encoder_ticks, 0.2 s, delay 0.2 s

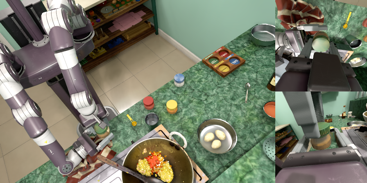R joints 1 89 32 24 -99 -95 -147, 481 25 190, -17 99 -1, 99 17 0, 86. L joints -22 40 28 76 0 35 -160, 479 15 231, 0 -1 -100, 4 100 -1, 57. Torso joints 906. Base. Camera 1006 29 1050, -56 22 -80, 55 82 -16
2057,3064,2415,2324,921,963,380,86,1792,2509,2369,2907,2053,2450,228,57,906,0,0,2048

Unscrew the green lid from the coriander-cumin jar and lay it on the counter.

2056,3062,2416,2325,922,963,380,55,1792,2508,2369,2907,2053,2451,228,48,906,0,0,2048
